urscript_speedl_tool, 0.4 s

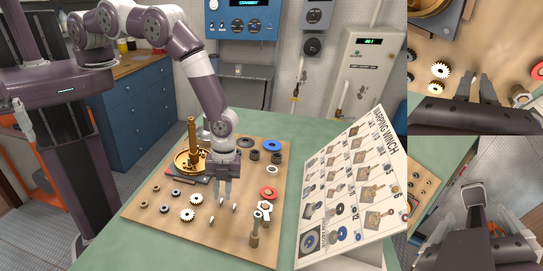R -439 255 401, 0 100 0, -87 0 -50, 94. L 39 503 474, -2 99 -13, 99 0 -13, 22. Base. Camera 548, -2 53 85, 100 3 0

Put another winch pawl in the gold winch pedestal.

speedl(in_tool([0.000, 0.000, 0.000, 0.00, 0.00, 0.00]), a=5) # right
rq_move(0) # right
speedl(in_tool([0.003, 0.000, 0.022, 0.00, 0.00, 0.00]), a=5) # left
rq_move(195) # left
set_base([0.000, 0.000, 0.000])
